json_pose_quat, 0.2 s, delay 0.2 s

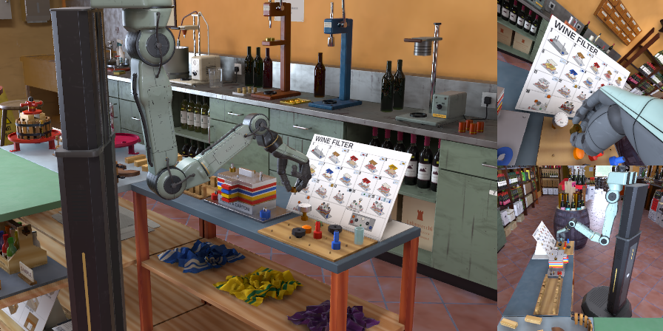R 508 217 137, 6 1 -100, 97 24 6, 13, tips 20 39 148, 31 72 150, 8 69 150, -13 51 67. Base. Camera 353 -1784 763, 0 96 -27, 100 0 -1
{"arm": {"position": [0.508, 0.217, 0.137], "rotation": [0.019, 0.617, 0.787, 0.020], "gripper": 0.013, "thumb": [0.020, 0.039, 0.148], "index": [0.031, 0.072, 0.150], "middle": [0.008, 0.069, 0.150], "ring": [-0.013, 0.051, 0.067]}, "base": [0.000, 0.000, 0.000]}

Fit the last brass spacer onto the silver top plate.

{"arm": {"position": [0.447, 0.296, 0.169], "rotation": [0.016, 0.666, 0.746, 0.018], "gripper": 0.000, "thumb": [0.021, 0.053, 0.144], "index": [0.029, 0.065, 0.148], "middle": [0.008, 0.061, 0.147], "ring": [-0.013, 0.051, 0.068]}}
